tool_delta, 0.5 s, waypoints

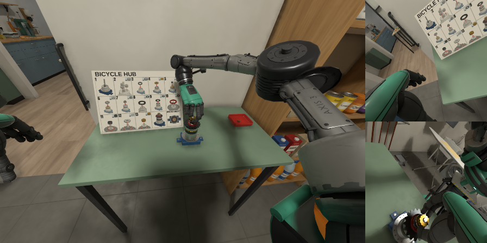R 63 302 431, 0 100 0, 49 0 -87, 27, tips 15 26 124, 24 67 125, 6 68 126, -10 40 66, -21 39 59. L -353 251 178, 0 100 0, 41 0 -91, 96, tips 15 12 123, 21 -106 124, 4 -106 125, -13 -107 122, -28 -104 102. Base. Camera 446, 4 61 79, 100 -6 0

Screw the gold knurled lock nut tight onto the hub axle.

R501501500499501498492t500504501i500495500m500494500r500500499l500500500 L501500500
